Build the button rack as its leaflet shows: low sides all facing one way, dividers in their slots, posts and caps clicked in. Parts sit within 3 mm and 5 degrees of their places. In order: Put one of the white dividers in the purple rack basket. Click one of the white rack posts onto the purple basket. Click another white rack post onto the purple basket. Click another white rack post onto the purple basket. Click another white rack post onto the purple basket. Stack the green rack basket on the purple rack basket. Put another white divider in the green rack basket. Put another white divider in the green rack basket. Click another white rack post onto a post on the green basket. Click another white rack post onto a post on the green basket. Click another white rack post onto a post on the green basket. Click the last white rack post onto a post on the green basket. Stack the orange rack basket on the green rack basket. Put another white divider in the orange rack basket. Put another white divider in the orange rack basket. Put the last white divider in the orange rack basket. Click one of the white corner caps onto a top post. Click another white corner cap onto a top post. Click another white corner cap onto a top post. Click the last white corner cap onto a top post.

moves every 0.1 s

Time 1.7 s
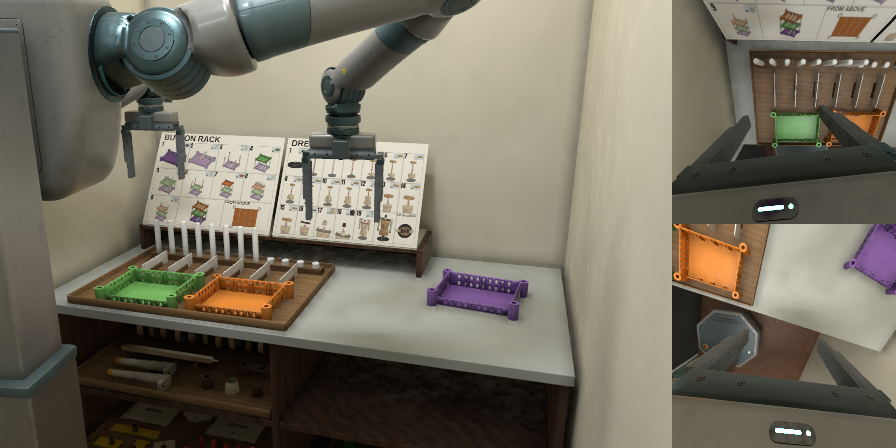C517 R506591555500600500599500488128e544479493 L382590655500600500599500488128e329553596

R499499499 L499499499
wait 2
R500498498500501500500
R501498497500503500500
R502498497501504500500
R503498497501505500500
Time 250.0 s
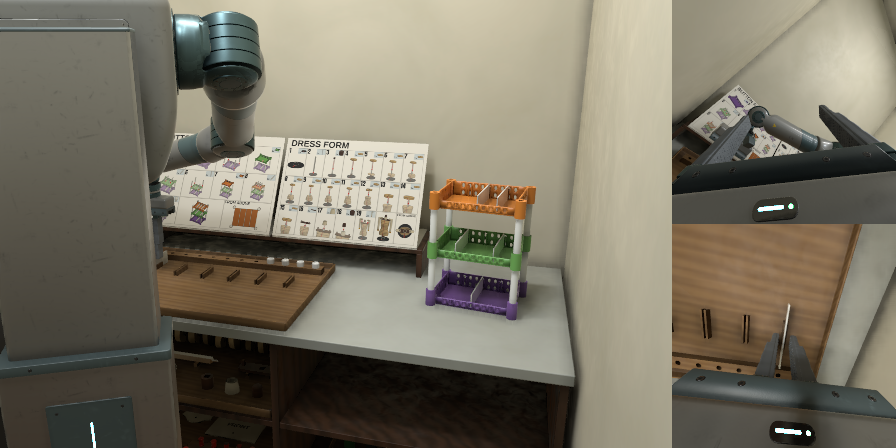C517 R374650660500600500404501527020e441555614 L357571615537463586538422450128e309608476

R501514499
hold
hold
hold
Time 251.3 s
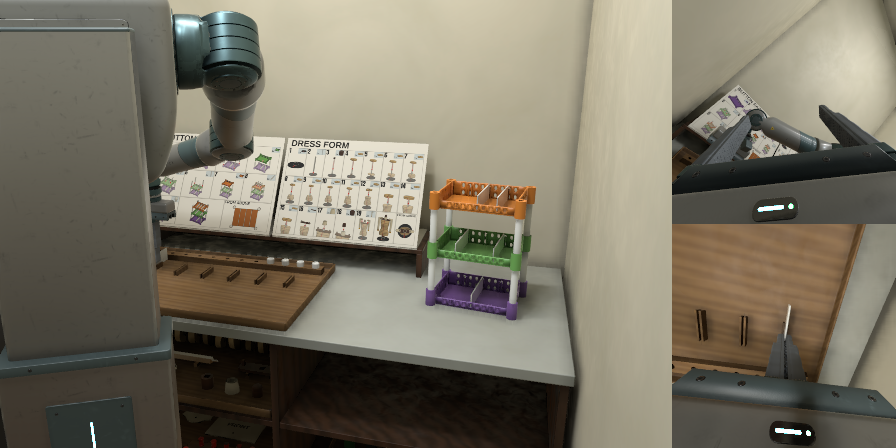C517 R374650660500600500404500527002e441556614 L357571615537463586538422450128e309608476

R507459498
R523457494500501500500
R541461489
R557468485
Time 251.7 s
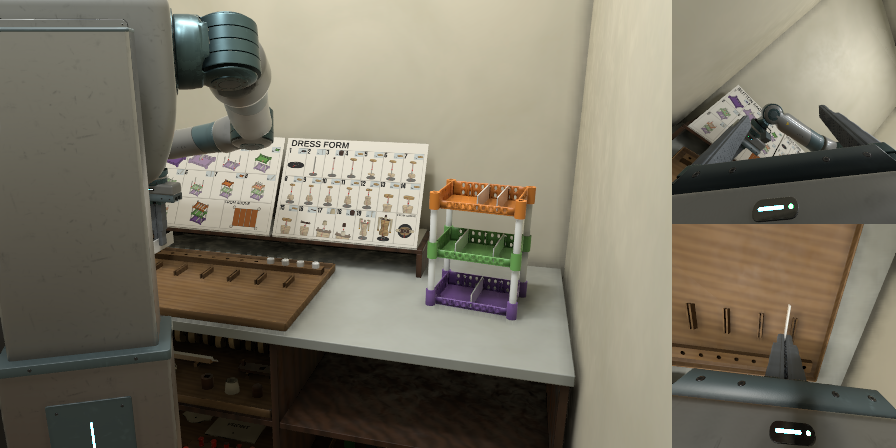C517 R382637658500600501404499528002e453551618 L357571615537463585538422450128e309608476

R564473483499501500500
R567476483
R568477483499502499500
R568478483
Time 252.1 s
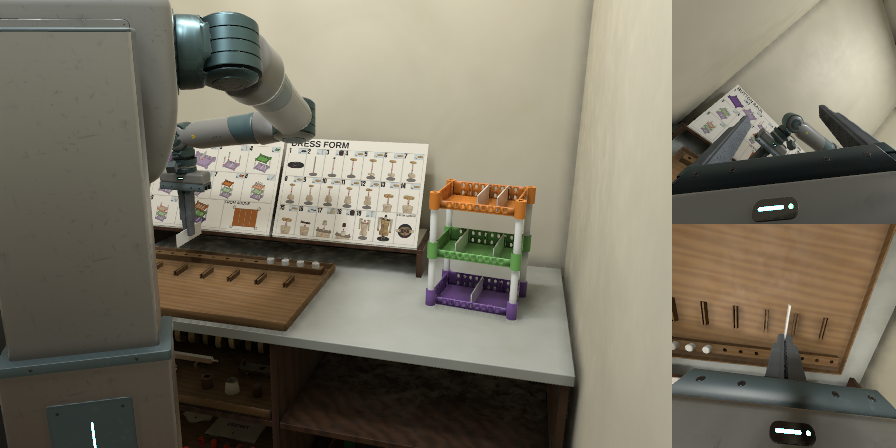C517 R401630654499600501404499529002e477547618 L357571615537463585538422450128e309608476

R568478482499502500500
R568478482
R568477482499502500500
R567478483e560478478
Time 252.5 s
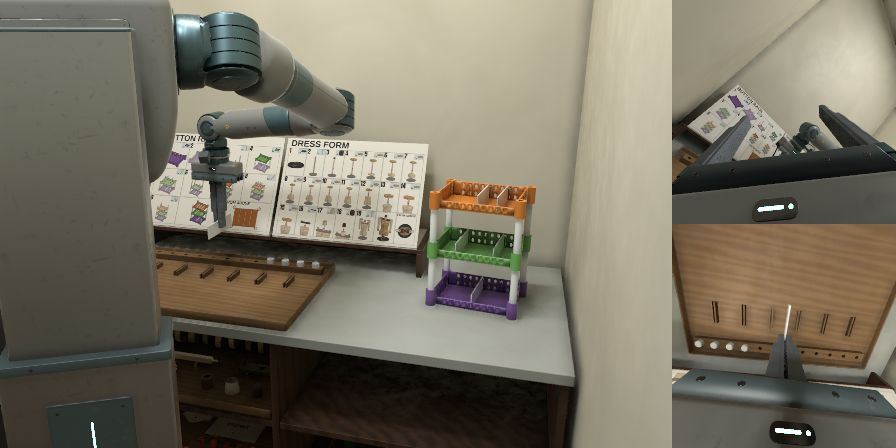C517 R427622648499600501405499531002e500542612 L357571615537463585538422450128e309608476

R567478483e557478475
R567478483499501499500e556477472
R567477483499502499500
R566477482
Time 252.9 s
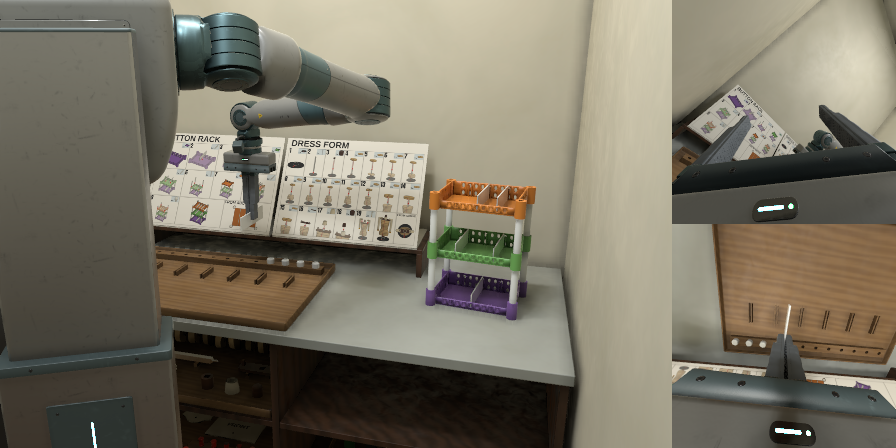C517 R449615643500600501405500533002e520534603 L357571615537463585538422450128e309608476

R566477483499502500500
R566477482
R566478483499502500500
R566478482
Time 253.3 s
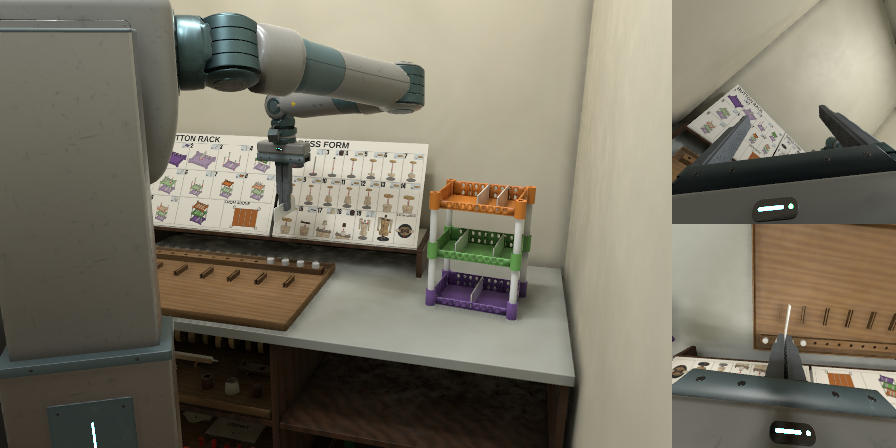C517 R472607638499600500406499534002e537527589 L357571615537463585538422450128e309608476

R566477483
R565477483500501500500
R565477483500502499500
R566477483
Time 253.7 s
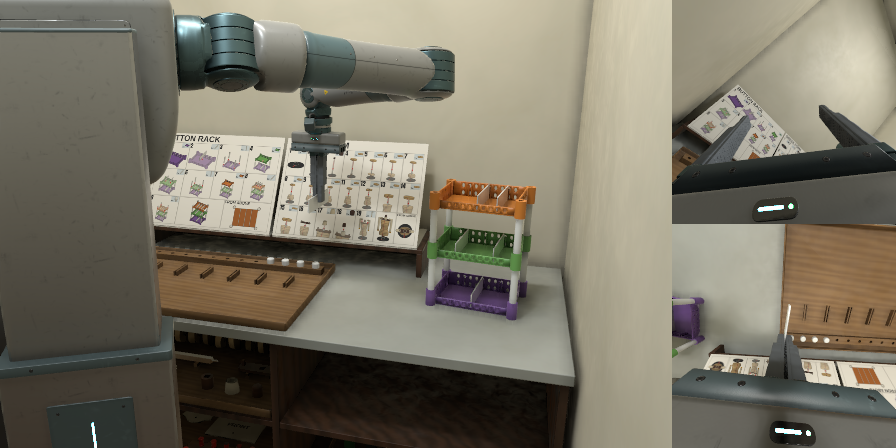C517 R494600633500600500407500536002e550519574 L357571615537463586538422450128e309608476

R566477483
R566477483500501500500
R566477483500502500500
R566476483
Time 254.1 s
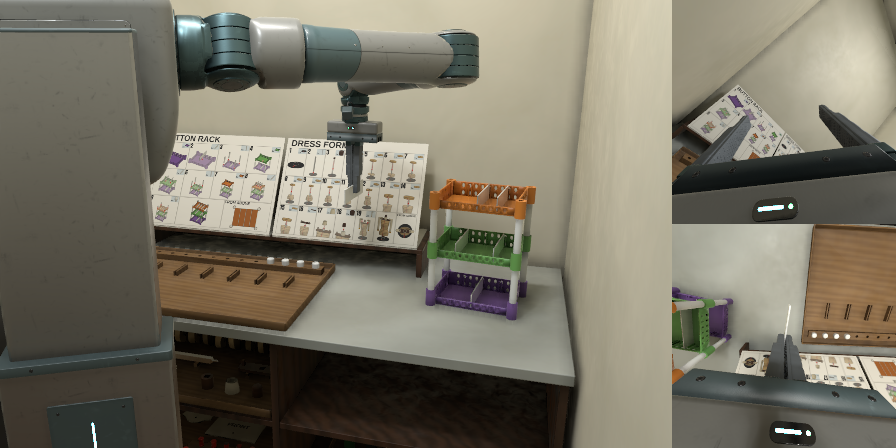C517 R516593628499600500407499537002e558511558 L357571615537463586538422450128e309608477

R565477483
R565477483500501499500
R566477483500502499500
R566477483e507488467
